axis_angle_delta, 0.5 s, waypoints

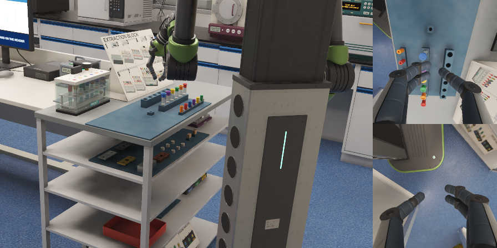R 151 -224 713, 0 0 -100, 100 0 0, 39, tips 0 -29 145, 12 28 147, -12 28 147. L 548 168 1005, 1 0 -100, 72 70 1, 14, tips 0 16 145, 12 -15 146, -12 -16 146. Base. Camera -1176 649 1435, 89 -32 -33, -31 -95 7

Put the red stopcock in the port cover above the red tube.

right position: 0.0 0.0 0.0; rotation: -0.99 -0.11 -0.06 0.1; gripper: 4.0; thumb: 0.0 0.0 0.0
left position: -5.8 -10.2 -6.8; rotation: -0.11 0.19 0.98 1.8; gripper: 1.7; thumb: 0.0 0.1 0.1; index: 0.0 -0.2 0.0; middle: 0.0 -0.1 0.0
base: 0.0 0.0 0.0
